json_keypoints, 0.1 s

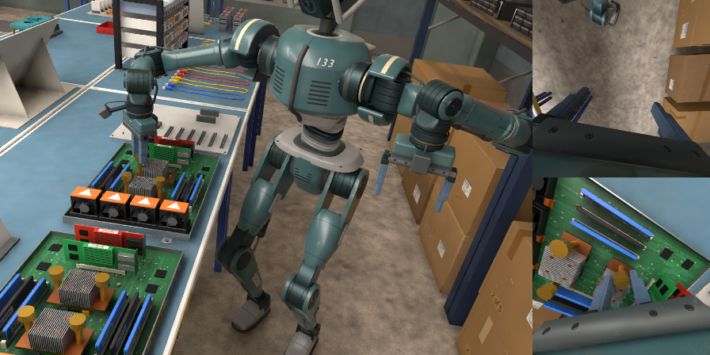R 448 -276 75, 0 -1 -100, -30 -95 1, 31. L 351 408 219, 0 0 -100, -26 97 0, 110. Base. Camera 1183 567 679, -74 -44 -50, -57 81 12
{"right": {"points": [447.2, -274.7, 194.7, 455.2, -251.9, 74.5, 440.0, -300.2, 74.9]}, "left": {"points": [351.1, 408.5, 338.6, 334.0, 470.9, 218.4, 367.7, 345.3, 218.7]}, "base": [0.0, 0.0, 0.000]}

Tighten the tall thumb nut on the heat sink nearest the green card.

{"right": {"points": [446.2, -276.0, 194.7, 443.0, -252.0, 74.5, 451.4, -302.0, 74.9]}, "left": {"points": [351.1, 408.3, 338.5, 334.0, 470.7, 218.3, 367.6, 345.2, 218.6]}}
